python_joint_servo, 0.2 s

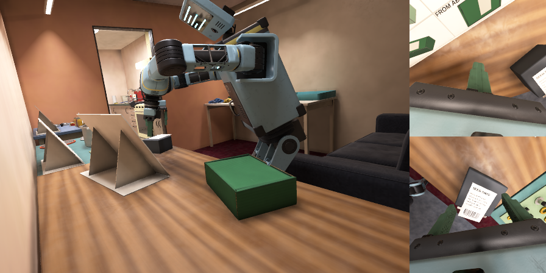R joints 106 21 -89 94 80 -87 -23, 509 -59 158, 9 1 -100, 99 10 9, 91. L joints 117 31 -108 103 79 -71 76, 514 127 135, 21 1 -98, 1 -100 0, 0. Torso joints 449. Base. Camera 282 1208 321, -2 -98 -21, -99 4 -11
right.servo_j([1.848, 0.373, -1.562, 1.633, 1.399, -1.511, -0.409])
right.gripper.move(0.091)
left.servo_j([2.039, 0.534, -1.890, 1.806, 1.372, -1.236, 1.333])
left.gripper.move(0.000)
torso.move(0.449)
base.move(0.000, 0.000, 0.000)

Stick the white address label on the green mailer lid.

right.servo_j([1.841, 0.459, -1.590, 1.800, 1.271, -1.446, -0.412])
right.gripper.move(0.071)
